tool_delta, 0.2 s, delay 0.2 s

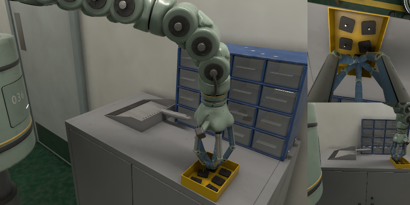R 167 413 556, 10 99 9, -9 -9 99, 0, tips 0 -6 192, 6 -2 192, 4 5 192, -3 5 192, -5 -2 193. Camera 1337, 0 38 92, 100 -1 0

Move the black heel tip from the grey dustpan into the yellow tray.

R498501484500500500507t500495499i504498500m503504500r497504500l495498500
